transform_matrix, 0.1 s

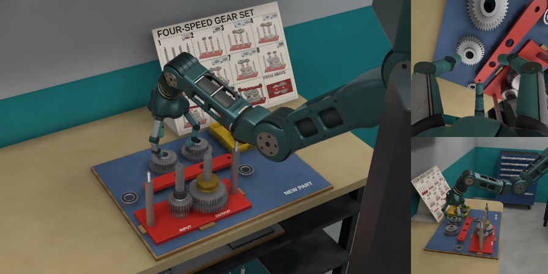R 449 430 108, -1 -1 -100, -85 -53 2, 78, tips 0 -47 152, 41 24 152, -41 24 152. Base. Camera -778 336 989, 82 0 -58, 2 -100 2
matrix: 0.533 -0.846 -0.010 0.449 -0.846 -0.533 -0.014 0.430 0.007 0.016 -1.000 0.108; gripper: 0.078; thumb: 0.000 -0.047 0.152; index: 0.041 0.024 0.152; middle: -0.041 0.024 0.152
base: 0.000 0.000 0.000

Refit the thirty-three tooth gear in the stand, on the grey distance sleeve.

matrix: 0.533 -0.846 0.000 0.466 -0.846 -0.533 -0.002 0.444 0.002 0.001 -1.000 0.091; thumb: 0.000 -0.048 0.152; index: 0.041 0.023 0.152
